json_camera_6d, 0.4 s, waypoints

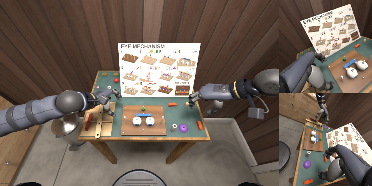R 249 62 507, 0 62 79, -87 -40 31, 51, tips 15 14 124, 23 79 125, 7 80 125, -10 40 66, -21 40 59. L -107 60 575, 37 60 71, -17 80 -58, 75, tips 15 -3 124, 23 -91 125, 7 -95 125, -10 -40 66, -22 -39 59. Base. Head 0 52. Camera 1472, 0 -61 -79
{"right": {"position": [0.249, 0.062, 0.507], "rotation": [-0.500, 0.680, -0.536, -0.866, -0.396, 0.306], "gripper": 0.051, "thumb": [0.015, 0.014, 0.124], "index": [0.023, 0.079, 0.125], "middle": [0.007, 0.080, 0.125], "ring": [-0.010, 0.040, 0.066], "little": [-0.021, 0.040, 0.059]}, "left": {"position": [-0.107, 0.060, 0.575], "rotation": [0.912, -0.092, -0.401, -0.173, 0.797, -0.578], "gripper": 0.075, "thumb": [0.015, -0.003, 0.124], "index": [0.023, -0.091, 0.125], "middle": [0.007, -0.095, 0.125], "ring": [-0.010, -0.040, 0.066], "little": [-0.022, -0.039, 0.059]}, "base": [0.000, 0.000, 0.000], "head": [0.001, 0.909]}

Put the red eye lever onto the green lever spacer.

{"right": {"position": [0.249, 0.062, 0.507], "rotation": [-0.501, 0.680, -0.535, -0.866, -0.396, 0.306], "gripper": 0.051, "thumb": [0.015, 0.014, 0.124], "index": [0.023, 0.079, 0.125], "middle": [0.007, 0.079, 0.125], "ring": [-0.010, 0.040, 0.066], "little": [-0.022, 0.040, 0.059]}, "left": {"position": [-0.163, 0.074, 0.593], "rotation": [0.730, 0.359, -0.581, -0.640, 0.658, -0.398], "gripper": 0.041, "thumb": [0.015, -0.021, 0.124], "index": [0.023, -0.071, 0.125], "middle": [0.007, -0.076, 0.125], "ring": [-0.010, -0.040, 0.066], "little": [-0.021, -0.039, 0.059]}, "base": [0.000, 0.000, 0.000], "head": [0.000, 0.907]}
